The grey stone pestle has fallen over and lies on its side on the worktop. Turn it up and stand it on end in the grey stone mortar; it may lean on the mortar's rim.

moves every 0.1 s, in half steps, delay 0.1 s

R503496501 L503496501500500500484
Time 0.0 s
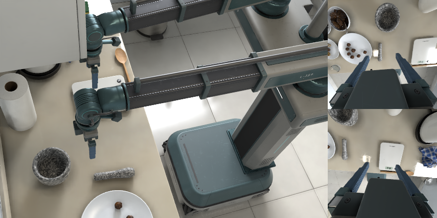C559 R477795448500600500470500595080e501732460 L482795384500600500470500595080e506732393

R513496506 L505496501
R531496514 L508496502500502496500
R553496525 L513494502502504492500
R573496534 L519494501503504489500
R583496540 L521494500504504486500
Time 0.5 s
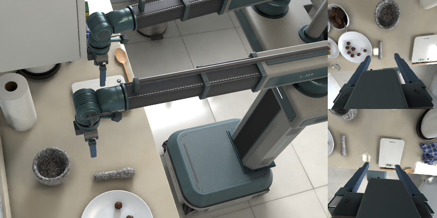C559 R488795453500600500470500595080e512732465 L485795384505600501472500596064e505732392

R585496539 L521494500504504486500
R585498539 L521492500504504486500
R585496539 L522492501504504486500
R585496539 L521490500502504487500
R586496541 L521490500502504487500
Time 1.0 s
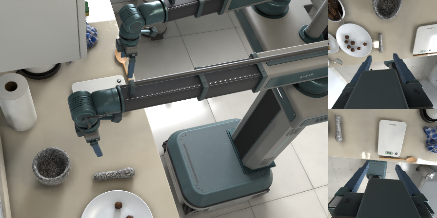C559 R511795464500600500470500595080e535732476 L490794384518598504476500597064e502732391

R585498539 L521490500504504486500
R583498540 L521490500503504485500
R583498540 L520488498503506485500
R585496539 L520486498504506486500
R574496533 L520488498503504489500
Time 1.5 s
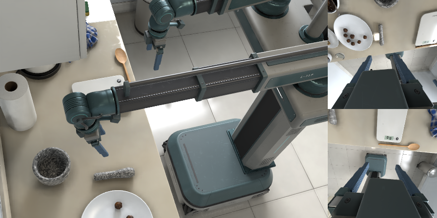C559 R534795475500600500470500595080e558732487 L495792384531595506481500598064e499732389

R553496525 L515490498500502493500
R529498514 L509492499500502496500
R510498506 L503496501501500497500
hold
hold
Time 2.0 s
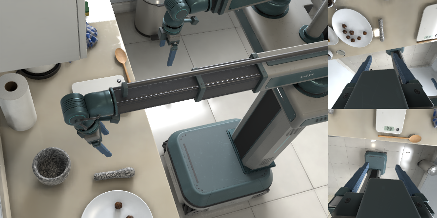C559 R541795478500600500470500595080e565732490 L497791383535593507482500598064e498732388

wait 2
R503498501
R503504501 L501502502
R503512501e499516498 L501512502e498516501
R503524501e497526499 L503522501e500526500
R501532502e497536499 L503532501e500536500
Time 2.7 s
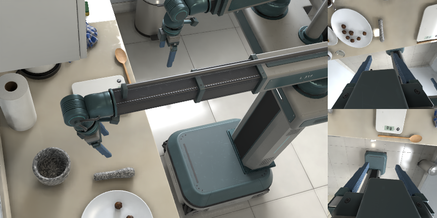C559 R541798478500600500470500595080e565735490 L497794383535593507482500598064e498735388

R501540502e497540499 L503540501e503540501
R503548501e499544498 L503548501e505544501
R503554501e499544498 L503554501e507544500
R503554501e497542499 L503552501e505542501
R503554501e497542499 L500552500e503542501
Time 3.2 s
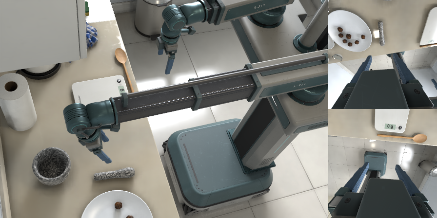C559 R541810478500600500470500595080e565747490 L497807383534594506482500598064e499747389

R501554502e497542499 L500550500e500542500
R500552500e497542499 L503548501e500542500
R502552499e499542498 L503548501e500542500
R503554501e500542500 L501552502e503542501
R503554501e500544500 L501552502e503544501
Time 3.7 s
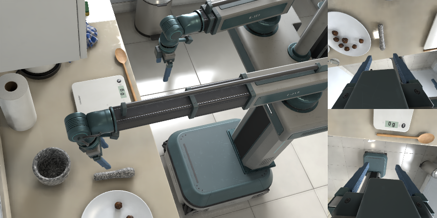C559 R541824478500600500470500595080e565760490 L497820383534594506482500598064e499760389

R501554502e498542501 L503550501e501542502
R501552502e498544501 L503550501e500544500
R503554501e500542500 L503550501e500542500
R503554501e500542500 L501552502e500542500
R503554501e499544498 L501550502e500544500
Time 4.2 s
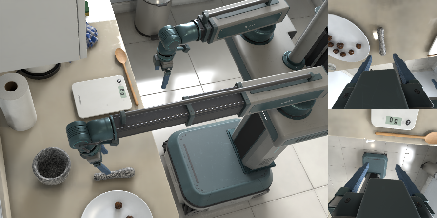C559 R541835478500600500470500595080e565772490 L497832383534594506482500598064e499772389

R501552502e497542499 L503548501e500542500
R501554502e497542499 L502550499e500542500
R502554499e499542498 L502550499e502542499
R502550499e499542498 L501548502e500542500
R503544501e500542500 L501540502e496542500
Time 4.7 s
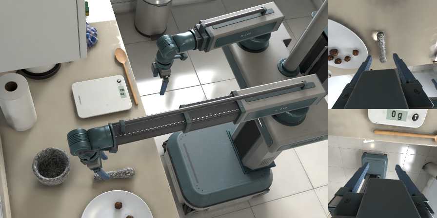C559 R541848478500600500470500595080e565785490 L497844383534594506482500598064e499785389

R501532502e500534500 L501528502e493534500
R501514502e498518501 L503514501e497518499
hold
R503496501
hold
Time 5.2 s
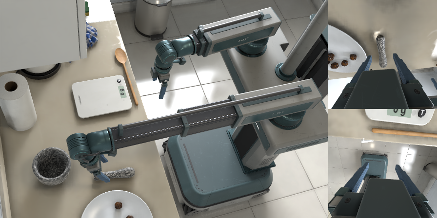C559 R541852478500600500470500595080e565790490 L497848383535593507482500598064e498790388

hold
R503500501
R503510501e499514498 L501510502e500514500
R502528499e499530498 L501526502e500530500
R500540500e497540499 L502540499e503540501
R501544502e498544501 L502542499e502544499
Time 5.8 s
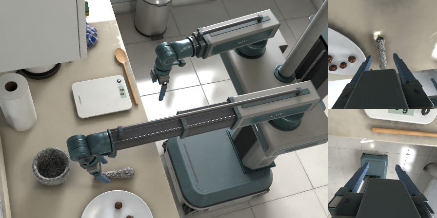C559 R541859478500600500470500595080e565795490 L497855383535593507482500598064e498795388

R501536502e500540500 L503536501e500540500
R503522501e500524500 L501522502e500524500
hold
hold
L503494501
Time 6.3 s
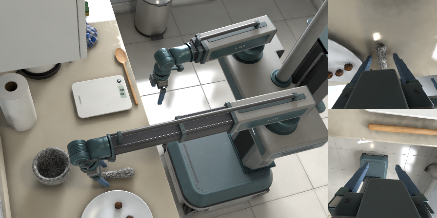C559 R541864478500600500470500595080e565801490 L497860383535593507482500598064e498801388

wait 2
L501496502500500500460
L501496502500500500460
L503496501500500500460
L503496501500500500460
L502496499501500502460
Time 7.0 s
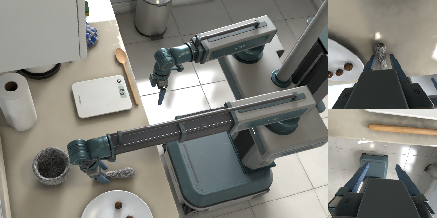C559 R541864478500600500470500595080e565801490 L497860383536593507482500598029e498801388

L500498500501500502472
L500498500498500501500
hold
hold
hold
R501494502 L501494502
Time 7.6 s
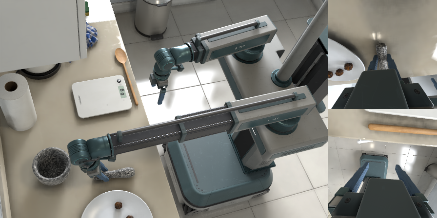C559 R541864478500600500470500595080e565801490 L497860383535593506482500598026e498801388

R501486502e500488500 L501486502e500488500
R503472501e499474498 L503470501e500474500
R503458501e499462498 L504456500e497462499
R503448501e499456498 L503444501e492456498
R503440501e497456499 L503436501e486456496
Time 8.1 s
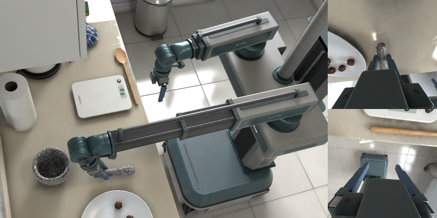C559 R541856478500600500470500595080e565793490 L497852383535593506482500598026e498793389

R500440500e497458499 L501438502e487458498
R500442500e497458499 L501442502e495458499
R503442501e499458498 L503442501e497458499
R503442501e500458500 L503440501e496458498
R503442501e497458499 L503442501e495458499
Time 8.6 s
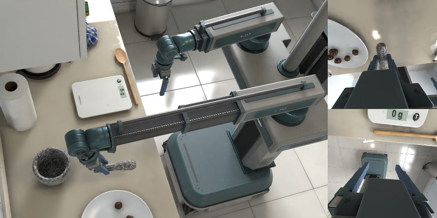C559 R541844478500600500470500595080e565781490 L497839383537593507482500598026e497781388

R501442502e497456499 L501442502e495456499
R501442502e497458499 L501442502e495458499
R503446501e497458499 L501444502e496458498
R503454501e499458498 L503452501e502458499
R503468501e499472498 L503468501e504472500
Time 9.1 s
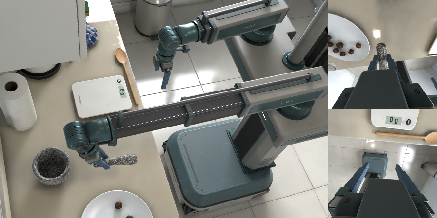C559 R541831478500600500470500595080e565768490 L497827383535593506482500598026e498768389

L503486501500500500500
hold
hold
L503494501
hold
L501496502500500500500
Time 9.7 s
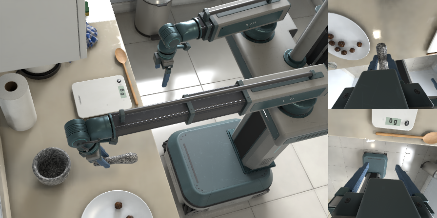C559 R541830478500600500470500595080e565767490 L497826383535593506482500598026e498767389

L494500506498500508500
L486506508496500516500
L478510510494498526500
L472510511493498532500
L469506511492498534500
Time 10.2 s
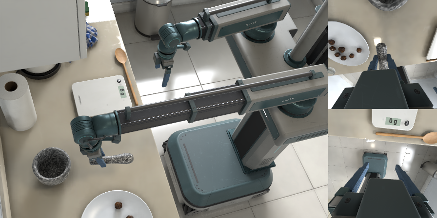C559 R541830478500600500470500595080e565767490 L491829385514599501480501598026e504767393

L467502510492498534500
L463496508492498534500
L460490507492498534500
L459486505492498534500
L461480504492496534500
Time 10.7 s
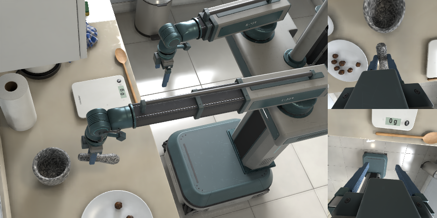C559 R541830478500600500470500595080e565767490 L480829387483598494478502598026e515767399

L460476502492496534500
L459470501491498533500
L458466499492498534500
L461460500494498534500
L461456500492498534500
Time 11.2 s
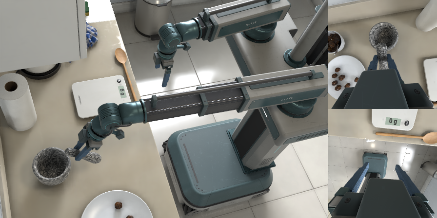C559 R541830478500600500470500595080e565767490 L468822387452587486475501597026e522767403

L461452497491498533500
L463448496491498533500
L463442496492498534500
L466438497492498534500
L469436495492498534500
